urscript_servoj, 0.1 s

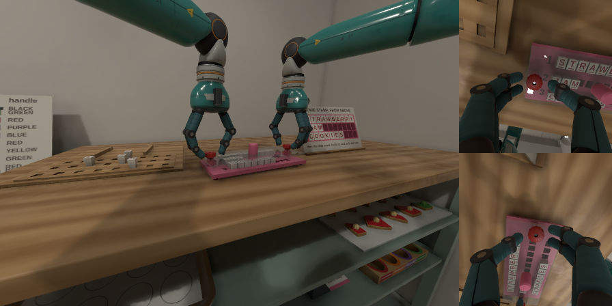R joints 106 70 -76 81 -83 88 11, 588 -299 57, 1 0 -100, -91 -40 -1, 40, tips 0 -29 145, 12 28 147, -12 28 146. L joints 125 24 -89 66 -75 83 -7, 545 -64 55, 1 2 -100, 28 -96 -2, 40, tips 0 29 145, 12 -28 146, -12 -28 146. Torso joints 399. Base. Head -14 14. Camera 189 -22 136, 94 -23 -24, -24 -97 0
servoj([1.8432, 1.2237, -1.3179, 1.4171, -1.4529, 1.5356, 0.1939]) # right
rq_move(175) # right
set_thumb([0.000, -0.029, 0.145]) # right
set_index([0.012, 0.028, 0.147]) # right
set_middle([-0.012, 0.028, 0.146]) # right
servoj([2.1805, 0.4271, -1.5583, 1.1478, -1.3104, 1.4509, -0.1282]) # left
rq_move(175) # left
set_thumb([0.000, 0.029, 0.145]) # left
set_index([0.012, -0.028, 0.146]) # left
set_middle([-0.012, -0.028, 0.146]) # left
set_torso([0.399])
set_base([0.000, 0.000, 0.0000])
set_head([-0.2402, 0.2451])

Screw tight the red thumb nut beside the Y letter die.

servoj([1.8360, 1.2251, -1.3033, 1.4194, -1.4552, 1.5430, -0.3287]) # right
set_thumb([0.000, -0.028, 0.145]) # right
set_middle([-0.012, 0.027, 0.146]) # right
servoj([2.1962, 0.4248, -1.5882, 1.1376, -1.2806, 1.4369, 0.3821]) # left
set_base([0.000, 0.000, 0.0005])
set_head([-0.2420, 0.2451])
